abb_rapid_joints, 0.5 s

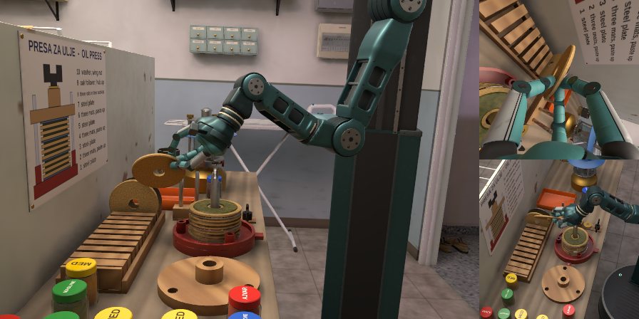R joints 61 13 109 10 -88 67, 291 -472 179, -6 -82 -57, -73 -35 58, 5, tips 0 -16 153, 7 4 151, -8 4 150. Torso joints 739. Base. Camera 1172 -85 374, -95 -25 -20, -26 96 4
MoveAbsJ [60.7,13.3,109.0,10.2,-87.7,67.3], vmax, fine, tool0;
g_MoveTo 5.2;
Set_thumb [0.0,-15.5,153.5];
Set_index [7.3,4.2,150.6];
Set_middle [-7.6,4.4,149.9];
Set_torso [738.7];
Set_base [0.0,0.0,0.0];

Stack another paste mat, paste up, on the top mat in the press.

MoveAbsJ [47.6,5.4,118.5,-10.7,-94.4,62.7], vmax, fine, tool0;
g_MoveTo 0.0;
Set_thumb [0.0,4.4,142.5];
Set_index [0.3,-7.8,143.6];
Set_middle [-1.6,-6.6,143.9];
